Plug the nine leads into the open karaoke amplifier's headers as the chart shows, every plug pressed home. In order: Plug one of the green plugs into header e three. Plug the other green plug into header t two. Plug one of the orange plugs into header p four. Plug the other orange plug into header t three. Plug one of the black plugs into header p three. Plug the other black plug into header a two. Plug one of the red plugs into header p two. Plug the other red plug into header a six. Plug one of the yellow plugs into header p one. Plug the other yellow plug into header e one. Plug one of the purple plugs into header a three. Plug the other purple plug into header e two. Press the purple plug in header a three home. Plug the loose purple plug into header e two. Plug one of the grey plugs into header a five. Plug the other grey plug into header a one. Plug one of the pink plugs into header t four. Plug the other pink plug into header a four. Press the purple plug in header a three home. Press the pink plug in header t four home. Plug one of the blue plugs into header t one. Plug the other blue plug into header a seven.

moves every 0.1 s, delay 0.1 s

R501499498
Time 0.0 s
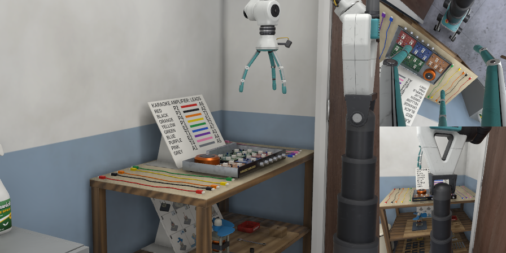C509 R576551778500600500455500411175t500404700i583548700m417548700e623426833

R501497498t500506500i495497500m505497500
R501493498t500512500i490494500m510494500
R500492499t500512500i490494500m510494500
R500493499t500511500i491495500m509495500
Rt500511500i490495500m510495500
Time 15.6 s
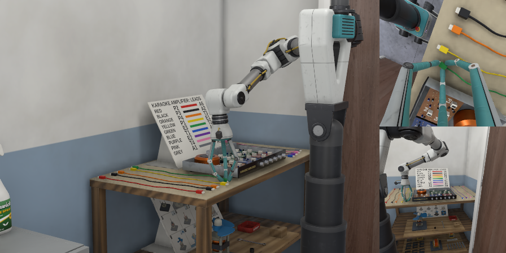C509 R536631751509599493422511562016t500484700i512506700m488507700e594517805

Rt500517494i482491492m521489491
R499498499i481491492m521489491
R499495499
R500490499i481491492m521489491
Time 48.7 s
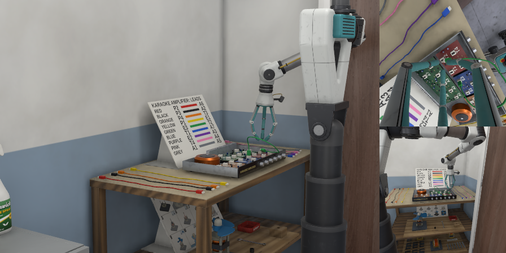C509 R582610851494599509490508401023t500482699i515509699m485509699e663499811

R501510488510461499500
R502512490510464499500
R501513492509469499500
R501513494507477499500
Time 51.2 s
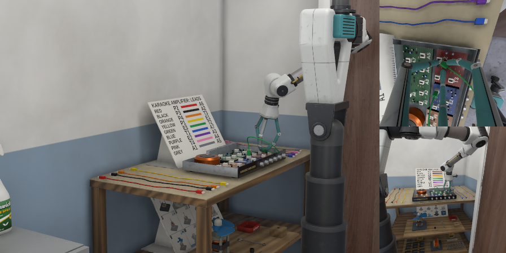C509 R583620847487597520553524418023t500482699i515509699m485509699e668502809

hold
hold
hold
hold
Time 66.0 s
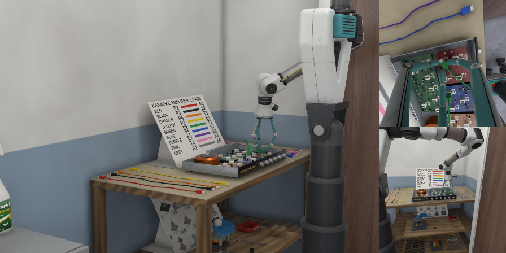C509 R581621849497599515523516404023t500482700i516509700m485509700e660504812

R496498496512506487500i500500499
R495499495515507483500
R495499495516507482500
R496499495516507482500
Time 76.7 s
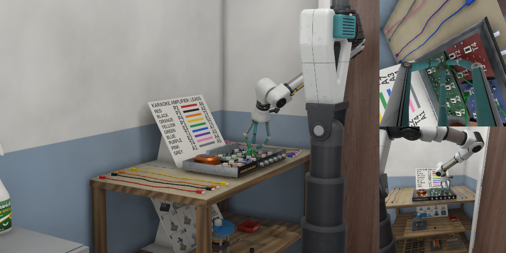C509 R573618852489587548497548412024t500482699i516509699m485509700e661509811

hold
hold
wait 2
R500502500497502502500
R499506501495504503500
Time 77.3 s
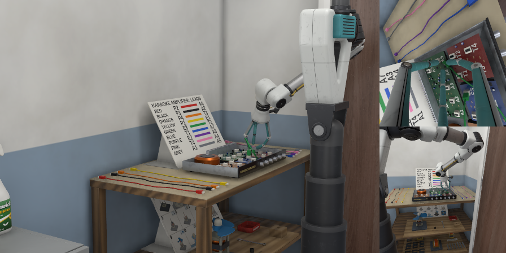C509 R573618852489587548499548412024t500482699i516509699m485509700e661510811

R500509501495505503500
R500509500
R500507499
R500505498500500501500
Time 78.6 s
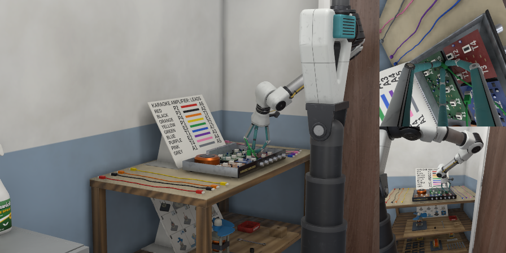C509 R573623852488589544493544410013t500489699i512507699m489506700e660510811

Rt500505498i494496497m507497497
Rt500508497i490494495m511494495
Rt500509497i489494495m511494495
R500497499t500508498i487495495m513494495
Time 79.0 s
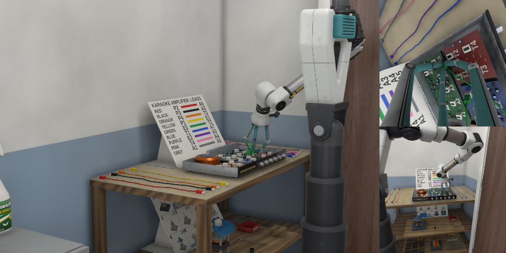C509 R573623852488589544493544410007t500492698i510504699m491504699e660510811

R500493499t500508498i485495495m515493494
R500486498t500508497i484494494m517492493
R500478498t500508497i482493493m519491492
R500477498t500508497i481493492m520491491
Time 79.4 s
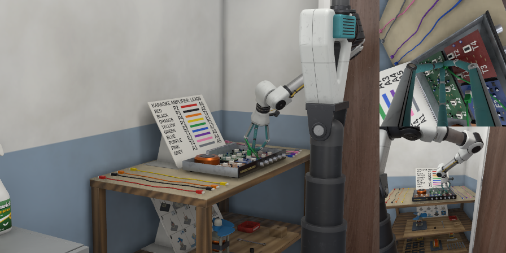C509 R573621852488589544493544410004t500495697i509504698m491504699e660510811

Ri480493492
R500491499m520492491
Ri480494492
Rm521492491
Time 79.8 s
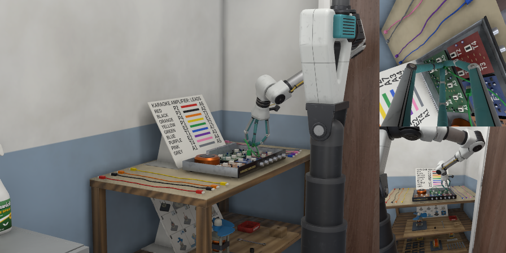C509 R573616852488589544493544410003t500496697i509504698m491504699e662508810

hold
R501497498
R501487498500501500500
R502476496499504502500i479495492m521493491
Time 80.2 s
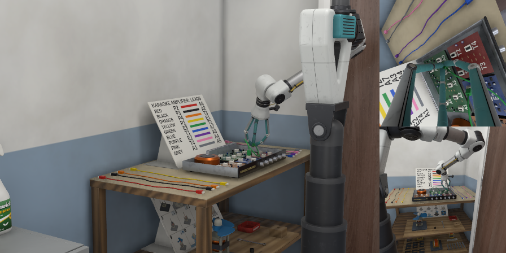C509 R573615852488589544493544410003t500496697i509504698m491504699e662508810

R505469489495513507500
R510469481491523512500
R514475475487532517500t500506498i479496492m521494491
R517480471485537519500
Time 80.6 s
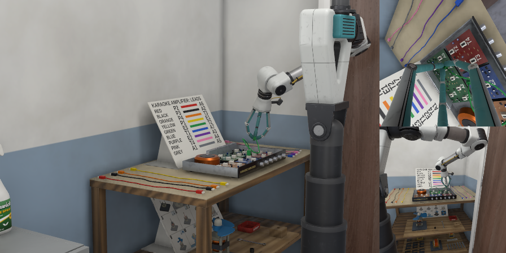C509 R575607849487590541476537410003t500496697i509504698m491504699e667506809

R516485469484541519500t500505498i480496492
R512487467483542518500
R507489466483543517500
R502489466483543516500t500504499i479496492
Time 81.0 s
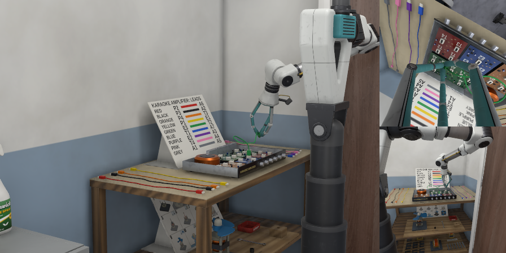C509 R579602838483593532432513427003t500497697i509505698m491505699e676503805

R499490465484544515500m522494491
R495491465484544514500
R492493464484545513500
R488493464484545512500t500503499
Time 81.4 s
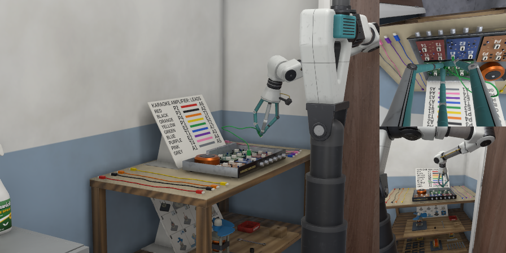C509 R578600827480595524406489468003t500497697i509505698m491505699e679502804

R484494463484545511500m522495491
R481494463484545511500i479497492
R478495464484546510500
R476496465483546509500t500502499e483502509
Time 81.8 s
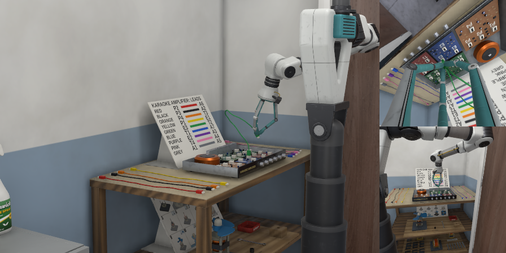C509 R573598815478596518405475520003t500497697i509505698m492505699e677503805

R473497465483546508500e477502510
R469497466484546508500e473502511
R466499465484546507500t500502500
R463500466484546507500
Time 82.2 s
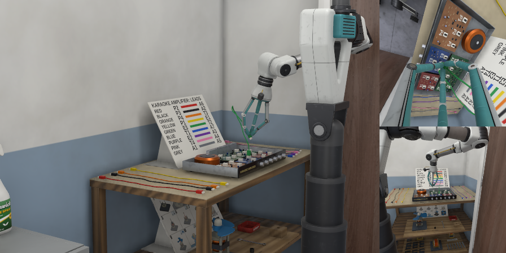C509 R564598804477597512431475569003t500496697i509505698m492505699e669504808

R460500468484546506500
R457501469484546505500m523496491
R454503471485546504500
R451504473485546504500
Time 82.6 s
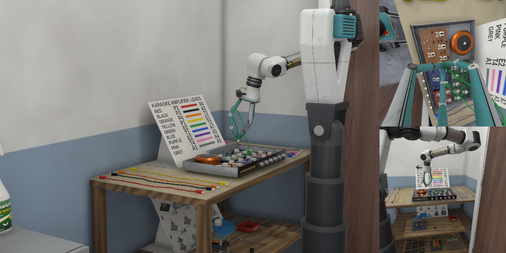C509 R550598794475597507476487596003t500496697i509505698m492505699e656507812

R448506476485546504500e449515504
R445508479485546504500e447515501
R440509482485545503500
R439510485486543503500
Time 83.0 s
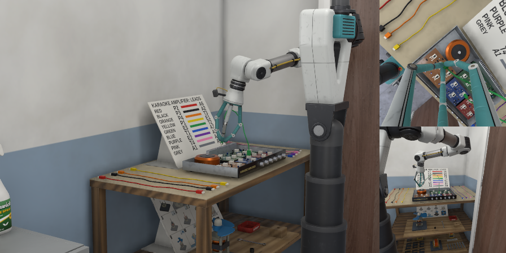C509 R533601787474597504528504596003t500496697i509505698m492506699e638512815

R447510489488536502500
R457509492491528502500
R465507494493522502500e474520492
R468506494494519502500e480542485
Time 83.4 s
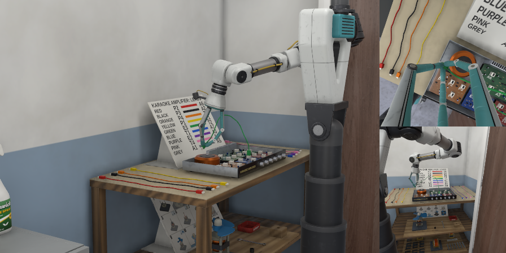C509 R515604784473596501562516577003t500496697i509505698m492506699e621518813

R465508496494519501500e482571472
R461511497493521501500e478593456
R457515499493524501500e471597442
R454523503493525500500t500501500e463584436
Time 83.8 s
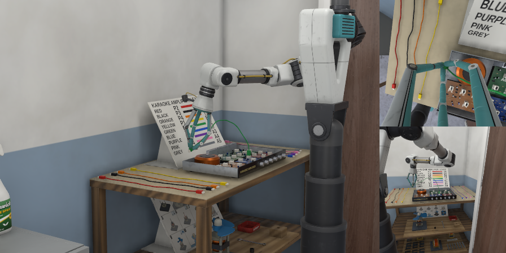C509 R503607783472596500577522560003t500496697i509505698m492506699e613536806

R449531506493525500500e454564434
R454538507495521500500e456546440
R463541505497515500500m522495491e464535446
R477537502499509500500e477527456
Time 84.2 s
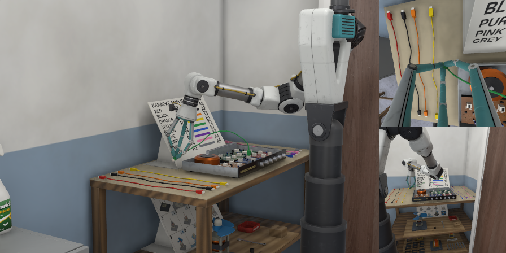C509 R488617785473596498590526536004t500496697i509505698m492505699e600560785

R489530500e487522466
R495519500e494514478
hold
hold
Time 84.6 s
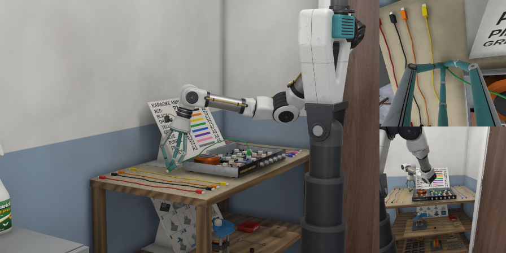C509 R483627786473596499592526530004t500496697i509505698m492505699e593568773

hold
hold
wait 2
Ri486497495m515497494
Rt500501500i497499499m504499499
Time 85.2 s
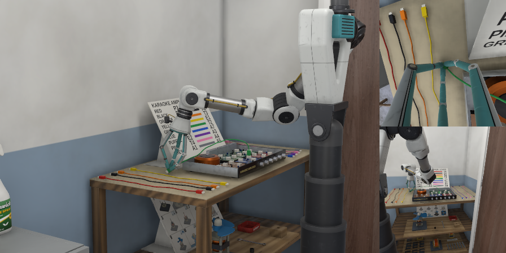C509 R483627786473596499592526531004t500496697i509505698m492505699e593568772

Rt500499500i501500500m499500500
Rt500498500i501501500m499501500
Rt500497500i501501500m499501500
Rt500497500i501502500m499501500
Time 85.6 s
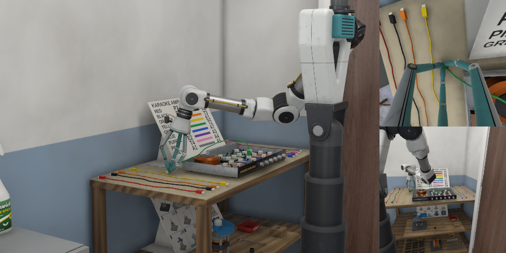C509 R483627786472596499591526531007t500495697i511506699m490506699e593568772

Rt500492501i505503500m495503500
Rt500491501i505503500
Rt500492501i503502500m497501500
Rt500496501i500500501m499500500
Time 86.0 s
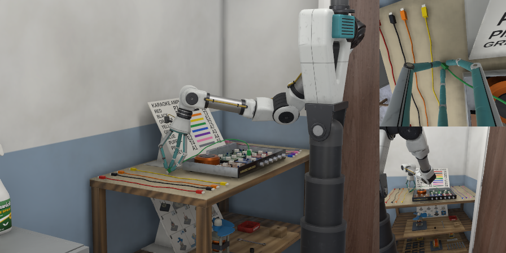C509 R483627786472596499591526531019t500487698i515509699m485509699e593568772

hold
R501496498e499502497
R500493499501500498500e494501493
R499492499501501494500e481497489
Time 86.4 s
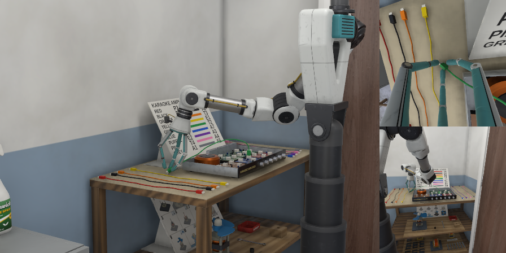C509 R483627786472596499591526531023t500483699i515509700m485509699e593568772

R498492499501501488500e469488489
R497494499500501484500e461480491
R497494499501501482500e458474493
R497494499501502482500e457470492
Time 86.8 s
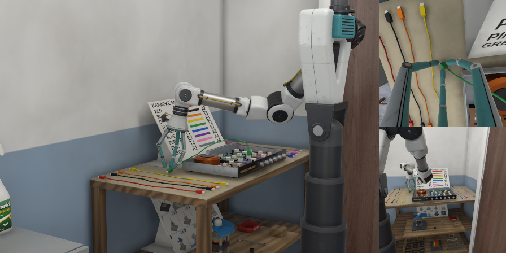C509 R483626786482598500594517530023t500483699i515509700m485509699e586566768

R498494498501502484500
hold
hold
R501498499500500498500
